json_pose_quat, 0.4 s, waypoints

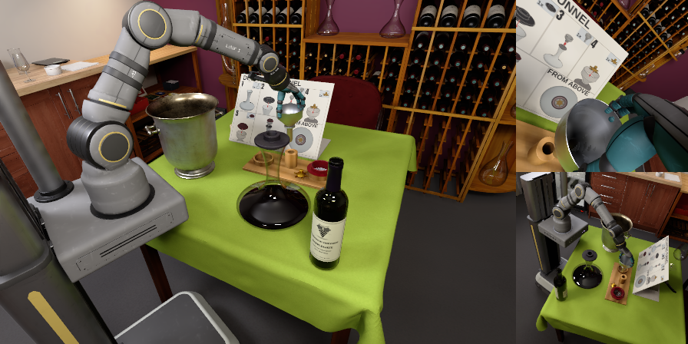R 624 -24 241, 1 0 -100, 100 -5 1, 81, tips 13 -2 105, 18 93 100, 3 91 104. Base. Camera -48 -647 611, 54 64 -55, 75 -66 -4
{"arm": {"position": [0.624, -0.024, 0.241], "rotation": [0.001, 0.726, 0.688, 0.004], "gripper": 0.081, "thumb": [0.013, -0.002, 0.105], "index": [0.018, 0.093, 0.100], "middle": [0.003, 0.091, 0.104]}, "base": [0.000, 0.000, 0.000]}

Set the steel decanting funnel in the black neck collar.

{"arm": {"position": [0.522, -0.083, 0.373], "rotation": [-0.004, 0.787, 0.617, 0.003], "gripper": 0.066, "thumb": [0.014, 0.028, 0.103], "index": [0.017, 0.077, 0.104], "middle": [0.004, 0.077, 0.105]}}
